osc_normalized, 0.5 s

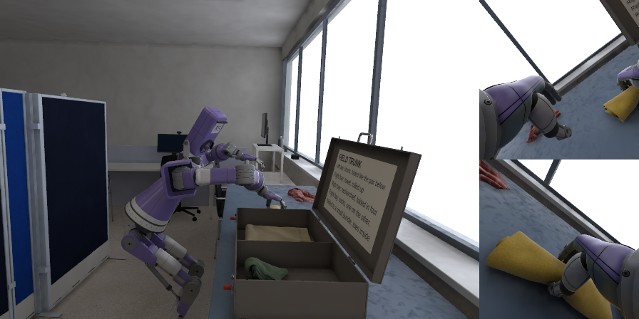R 584 3 32, 17 0 -99, 99 1 17, 44, tips 15 16 124, 21 75 125, 4 75 125, -12 75 122. L 481 247 221, 41 -6 -91, -90 12 -42, 60, tips 15 -10 124, 21 -84 125, 4 -84 125, -12 -85 122. Base. Camera 323 -1717 543, 3 99 -12, 100 -2 3

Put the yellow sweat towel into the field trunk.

[0.000, 0.000, 0.000, 0.000, -0.007, 0.001, 0.42, 0.001, 0.044, 0.001, 0.000, -0.054, 0.000, 0.000, -0.050, 0.000, -0.003, -0.051, 0.000, 0.000, 0.000, 0.000, 0.000, 0.000, 0.000, -0.25, 0.000, 0.000, 0.000, 0.000, 0.000, 0.000, 0.000, 0.000, 0.000, 0.000, 0.000, 0.000, 0.000, 0.000, 0.000]
